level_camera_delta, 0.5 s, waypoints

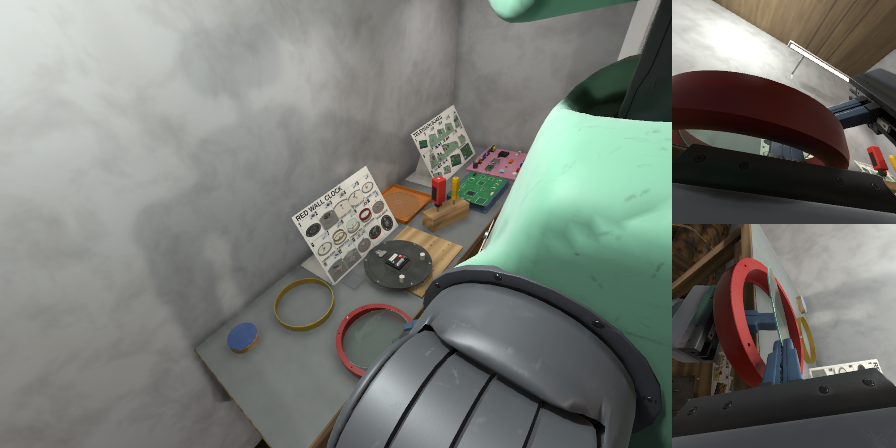R 80 827 543, -97 24 -2, -24 -95 18, 1. L 42 846 511, -25 -88 41, 85 0 53, 0. Base. Camera 888, -10 60 79, 99 16 0

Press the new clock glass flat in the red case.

R512496501500500500511 L500500500 B500500500
